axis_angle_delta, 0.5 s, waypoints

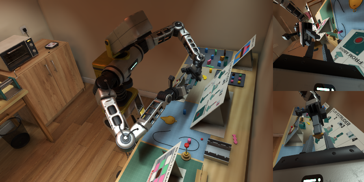R 401 65 238, 29 91 -29, 87 -12 48, 35. L 409 90 233, -3 -98 -21, 57 16 -80, 28. Base. Camera 629 -822 982, -41 65 -64, 89 45 -12

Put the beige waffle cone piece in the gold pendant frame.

right rotation: 0.90 -0.43 -0.05 0.1; gripper: 5.0
left position: 0.0 -0.1 0.0; rotation: -0.14 -0.49 -0.86 0.2; gripper: 2.3
base: 0.0 0.0 0.0
